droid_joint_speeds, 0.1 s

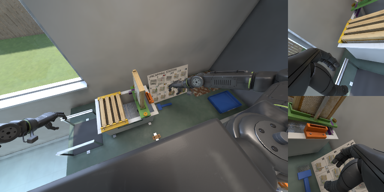R joints 86 83 -124 107 91 -18 -19, 418 -360 299, 0 0 -100, 82 58 0, 40, tips 13 13 104, 19 66 105, 6 65 105, -8 34 55, -18 33 50. L joints 39 87 -68 111 88 -28 -17, 417 359 338, 0 0 -100, -82 58 0, 42, tips 13 -12 104, 20 -67 106, 5 -67 105, -8 -33 56, -18 -33 50. Torso joints 934. Base. Head -19 57. Camera 109 -23 865, 51 -18 -84, -33 -94 0

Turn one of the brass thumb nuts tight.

[0.01, 0.02, 0.00, 0.03, -0.05, 0.00, 0.04, 0.50, 0.000, 0.000, 0.000, 0.000, 0.000, 0.000, 0.000, 0.000, 0.000, 0.000, 0.000, 0.000, 0.000, 0.000, 0.000, -0.01, 0.02, 0.00, 0.03, -0.01, 0.02, 0.01, 0.47, 0.000, 0.000, 0.000, 0.000, 0.000, 0.000, 0.000, 0.000, 0.000, 0.000, 0.000, 0.000, 0.000, 0.000, 0.000, 0.000, 0.190, 0.000, 0.00, 0.00, 0.00]
